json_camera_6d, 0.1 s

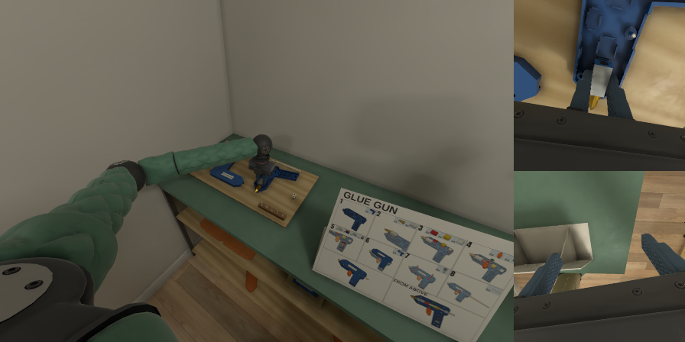R 724 58 408, 0 76 65, 94 22 -26, 110. L 22 50 924, 0 76 65, 88 31 -36, 21. Base. Head 20 40. Camera 1479, 0 -76 -65
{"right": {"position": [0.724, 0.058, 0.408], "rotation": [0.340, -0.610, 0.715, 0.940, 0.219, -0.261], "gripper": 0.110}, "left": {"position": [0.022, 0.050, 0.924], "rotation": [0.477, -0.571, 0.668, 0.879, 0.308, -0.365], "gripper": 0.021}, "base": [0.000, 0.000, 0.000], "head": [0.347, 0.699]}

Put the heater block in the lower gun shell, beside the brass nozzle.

{"right": {"position": [0.724, 0.058, 0.408], "rotation": [0.340, -0.610, 0.716, 0.940, 0.218, -0.261], "gripper": 0.110}, "left": {"position": [0.022, 0.054, 0.927], "rotation": [0.477, -0.572, 0.667, 0.879, 0.308, -0.365], "gripper": 0.011}, "base": [0.000, 0.000, 0.000], "head": [0.347, 0.699]}
